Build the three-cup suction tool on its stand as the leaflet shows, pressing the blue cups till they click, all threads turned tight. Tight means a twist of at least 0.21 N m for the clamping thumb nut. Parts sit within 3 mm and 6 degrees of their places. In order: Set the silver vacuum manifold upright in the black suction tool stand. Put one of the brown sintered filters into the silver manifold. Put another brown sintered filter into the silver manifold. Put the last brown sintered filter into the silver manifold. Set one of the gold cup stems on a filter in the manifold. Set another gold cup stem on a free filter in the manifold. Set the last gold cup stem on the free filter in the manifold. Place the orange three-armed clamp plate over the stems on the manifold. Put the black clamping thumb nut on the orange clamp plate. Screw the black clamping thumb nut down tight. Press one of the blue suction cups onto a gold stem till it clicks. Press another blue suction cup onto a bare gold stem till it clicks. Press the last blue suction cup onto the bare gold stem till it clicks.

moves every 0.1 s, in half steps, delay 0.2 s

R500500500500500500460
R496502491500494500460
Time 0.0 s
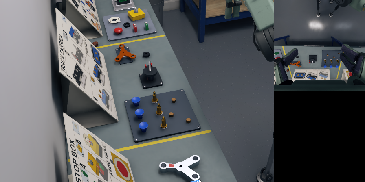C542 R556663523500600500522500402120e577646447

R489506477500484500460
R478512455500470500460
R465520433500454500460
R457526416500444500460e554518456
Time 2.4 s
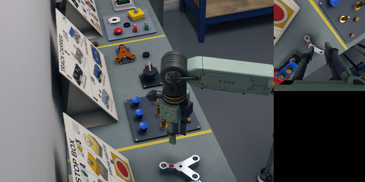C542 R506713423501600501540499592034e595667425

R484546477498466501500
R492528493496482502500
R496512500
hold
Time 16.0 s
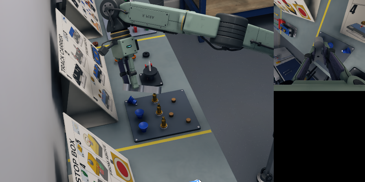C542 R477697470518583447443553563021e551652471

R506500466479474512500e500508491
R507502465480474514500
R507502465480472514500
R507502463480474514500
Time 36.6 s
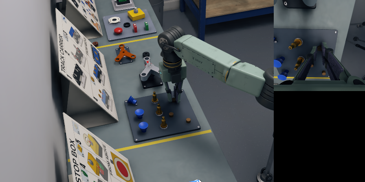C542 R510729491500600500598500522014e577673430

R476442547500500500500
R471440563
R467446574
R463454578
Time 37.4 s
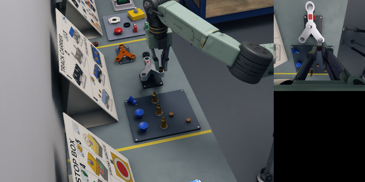C542 R497707518501600500598499522014e556662453

R462500581
R467514569
R479524544
R488526521
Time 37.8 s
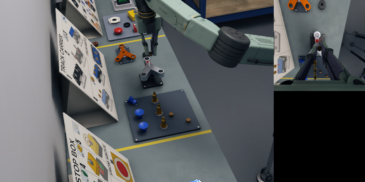C542 R490706534501600499598499522014e546662468

R496518506
hold
hold
hold
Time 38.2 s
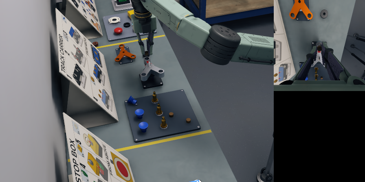C542 R488710538500600500598500522014e545663470

R497510499
R497520499
R499522498
R501518497
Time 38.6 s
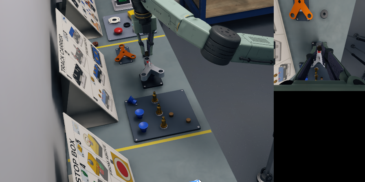C542 R488711538500600500598500522014e544664470

R500516500
R500516500
R500510500
hold
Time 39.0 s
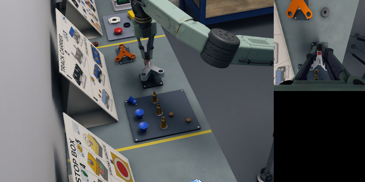C542 R488715538500600500598500522014e544666469

hold
R500500500500500500510
hold
hold
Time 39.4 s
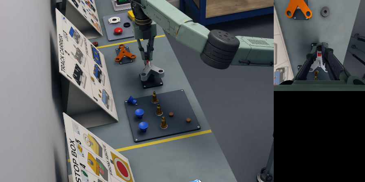C542 R488716538500600500598500522014e544666469

hold
hold
hold
R500490500500500500510
R501476497
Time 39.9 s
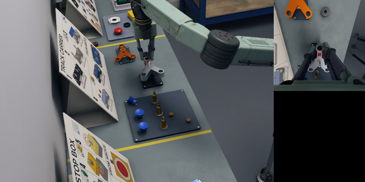C542 R488716538500600500598500522024e544666469

R506462481500498500500
R513456454500496500500
R520460428500494500500
R526470412500494500500
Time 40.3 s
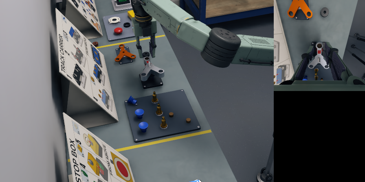C542 R488710535500600500597500523034e547663466

R529482404500494500500
R529492401500494500500
R528498402499494498500
R529504399499494498500
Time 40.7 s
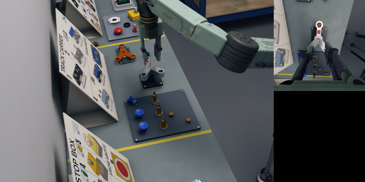C542 R494704516499600500596501527034e559661451

R529514399499492498500
R529522399499492498500
R527530405499494498500
R526540407500494500500
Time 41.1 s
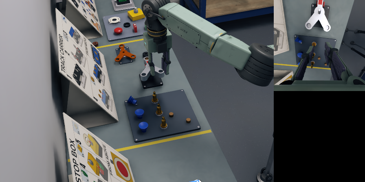C542 R501707492500600500595500533034e572664438

R522550422500494500500
R518564438499494498500
R512560461499496498500
R506544481
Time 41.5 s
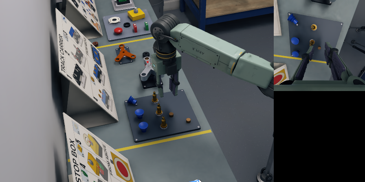C542 R506716476499600500593500536034e583671428

R503528492500498500500
hold
hold
hold
